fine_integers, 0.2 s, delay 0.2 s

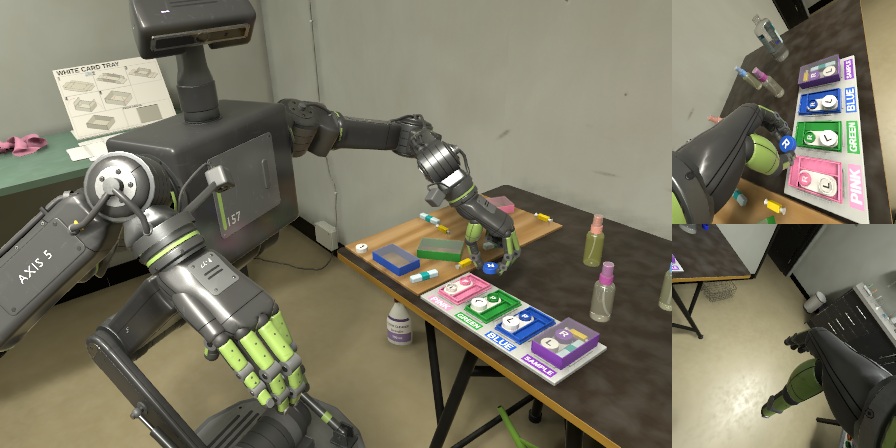R 380 -327 249, 0 0 -100, 100 0 0, 96, tips 15 -12 123, 21 106 124, 4 106 125, -13 107 122, -28 104 102. L 457 249 78, -1 0 -100, -99 -14 1, 21, tips 15 -31 123, 24 -68 125, 6 -67 124, -10 -42 56, -22 -41 51. Base. Camera 709 -628 620, -51 74 -44, 84 53 -8
38044,-32745,24884,-22215,-22202,22,9600,1493,-1202,12307,2112,10563,12425,394,10632,12533,-1255,10667,12163,-2815,10435,10223,45700,24857,7811,23719,-20511,-73,2145,1527,-3079,12307,2398,-6774,12499,558,-6675,12408,-983,-4195,5616,-2189,-4125,5113,0,0,0

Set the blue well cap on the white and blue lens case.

38099,-32861,24823,-22194,-22188,4,9600,1492,-1200,12307,2112,10562,12425,393,10631,12533,-1256,10666,12164,-2816,10434,10224,53310,19292,5516,26363,-17017,-102,679,1564,-3913,12089,2329,-6298,12398,557,-6238,12260,-990,-4210,5584,-2121,-4047,5192,-10,-6,0
